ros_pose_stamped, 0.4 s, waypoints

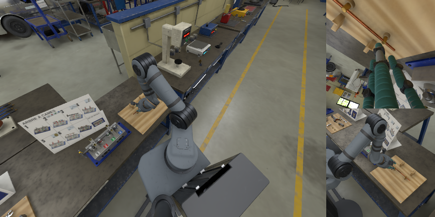R 569 24 103, 59 20 -78, -77 -18 -62, 34. Base. Camera 1 131 855, 49 -30 -81, -52 -85 0
pose: {position: {x: 0.5690, y: 0.0242, z: 0.1028}, orientation: {x: -0.745, y: 0.581, z: -0.182, w: 0.273}}
gripper: {position: 0.0343}
base: {forward: 0.0000, left: 0.0000, turn_left: 0.000}

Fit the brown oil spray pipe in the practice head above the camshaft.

pose: {position: {x: 0.5741, y: -0.0280, z: 0.0752}, orientation: {x: -0.728, y: 0.516, z: -0.263, w: 0.365}}
